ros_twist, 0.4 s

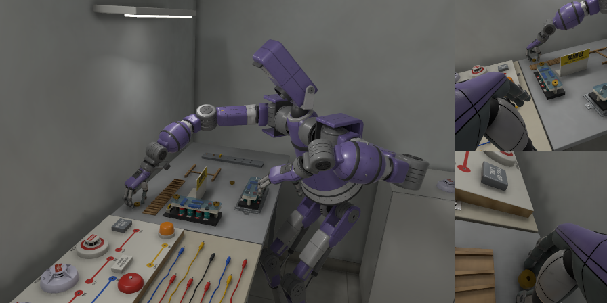R 706 -200 835, 0 0 -100, 96 26 0, 34, tips 15 22 125, 24 72 126, 6 71 126, -10 40 66. L 361 297 1062, -27 -32 -91, -76 64 0, 96, tips 15 12 123, 21 -106 124, 4 -106 125, -13 -107 122. Base. Camera 1008 1180 1582, -43 -84 -35, -90 44 5

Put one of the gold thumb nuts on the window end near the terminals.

right_twist: {linear: {x: 0.000, y: 0.000, z: 0.000}, angular: {x: 0.00, y: 0.00, z: 0.00}}
right_gripper: {position: 0.022}
right_thumb: {thumb_x: 0.000, thumb_y: 0.016, thumb_z: 0.001}
right_index: {index_x: 0.000, index_y: -0.014, index_z: 0.001}
right_middle: {middle_x: 0.000, middle_y: -0.014, middle_z: 0.000}
right_ring: {ring_x: 0.000, ring_y: 0.000, ring_z: 0.000}
left_twist: {linear: {x: 0.000, y: 0.000, z: 0.000}, angular: {x: 0.00, y: 0.00, z: 0.00}}
left_gripper: {position: 0.096}
left_thumb: {thumb_x: 0.000, thumb_y: 0.000, thumb_z: 0.000}
left_index: {index_x: 0.000, index_y: 0.000, index_z: 0.000}
left_middle: {middle_x: 0.000, middle_y: 0.000, middle_z: 0.000}
left_ring: {ring_x: 0.000, ring_y: 0.000, ring_z: 0.000}
cmd_vel: {linear: {x: 0.000, y: 0.000}, angular: {z: 0.000}}
